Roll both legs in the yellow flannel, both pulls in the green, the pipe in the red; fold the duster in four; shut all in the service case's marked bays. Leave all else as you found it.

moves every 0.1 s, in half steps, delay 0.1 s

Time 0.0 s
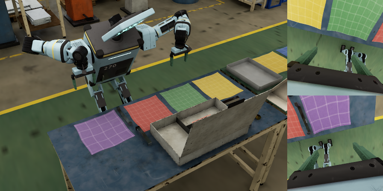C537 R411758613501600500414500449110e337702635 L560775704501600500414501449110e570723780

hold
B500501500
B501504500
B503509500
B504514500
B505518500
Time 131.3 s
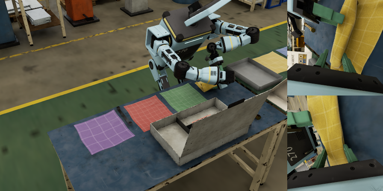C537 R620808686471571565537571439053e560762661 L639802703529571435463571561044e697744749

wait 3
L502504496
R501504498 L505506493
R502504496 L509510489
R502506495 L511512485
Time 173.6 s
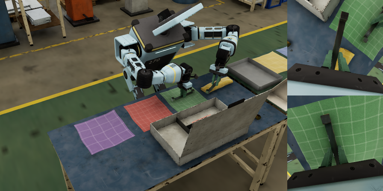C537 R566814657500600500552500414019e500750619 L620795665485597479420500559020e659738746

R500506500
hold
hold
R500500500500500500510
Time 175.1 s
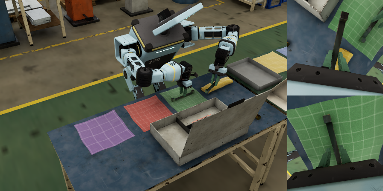C537 R565809657500600500552500414031e499746618 L619795666485597479419500559020e659737746

R492480492500502500500 L485500500499502502500
R491488490500506500500 L485500500499504502500
R488492484500510500500 L480500500500508500500
R484494477500516500503 L475502498500510500500
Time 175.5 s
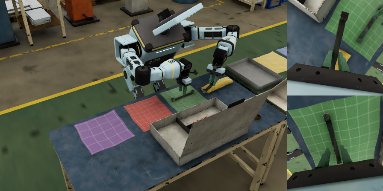C537 R564804655500600500550500413032e497744618 L615795666484596479421500561020e659737745

R482494472500520500500 L471502496500512500500
R481494470500524500500 L469504495500516500500e494494480
R481496468500528500500 L470504493500518500500
R480496465500530500503 L468504493500518500500
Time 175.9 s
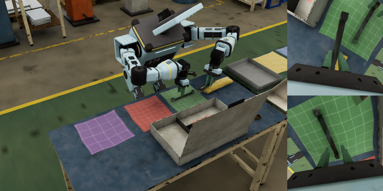C537 R559802649500600500534500406035e489743615 L608796665482597481428500570020e657737740

R482496461500532500500 L466504492500518500500
R482496461500532500500 L465506491500518500500
R484498462500532500500 L465506491500516500500
R486498463500532500500e477494497 L466506492499516502500
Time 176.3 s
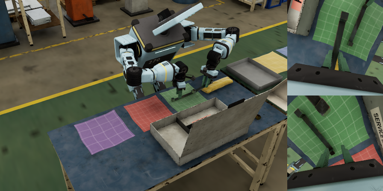C537 R556802641500600500514500401038e484743614 L602797663480597484437500578020e656737735

R489498467500530500500e479492497 L469506491499514502500e487498475
R492496468500530500503 L469506491500512500500
R496496470500530500500 L470504489500508500500
R496500470500530500500 L473508492500504500500
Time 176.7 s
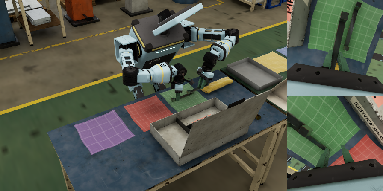C537 R553801633500600500487500401041e478742614 L594798661478597486447500585020e653737727

R501498468500532500500 L474506490
R504498467500534500500 L474508490500502500500
R503498464500536500500 L473512488
R504498462499536502500 L471514487
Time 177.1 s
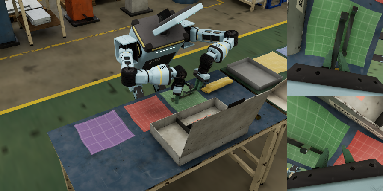C537 R553801626500600500463500407041e477743613 L588800659478597487448500586020e650738722

R505498463499536502500e502492501 L473516488
R506498466500538500503 L473516488
R506498466500536500500 L473516488
R506500468500534500500 L472518490
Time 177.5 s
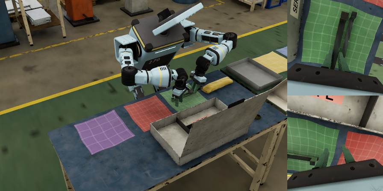C537 R554800618500600500438500421044e478742614 L582804656478597487448500586020e647740716

R507498470498530499500 L474516489
R505498474498528499500 L478514490
R505498478500524500500 L482512492
R504500480500520500500 L485510494e490500487
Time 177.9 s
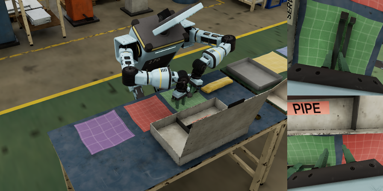C537 R556800612500600500423500436044e479742614 L577807654478597487448500585020e644742712

R502500486500514500500 L489508495e491496490
R501500492500508500500 L493504497
hold
hold
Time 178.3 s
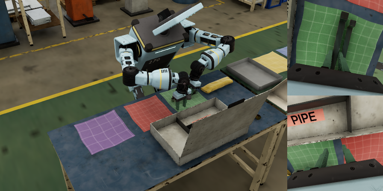C537 R556800609500600500417500445044e480742614 L574809652478597487448500586020e642742710

hold
L502502501
L502508501
L502512501
L502514501
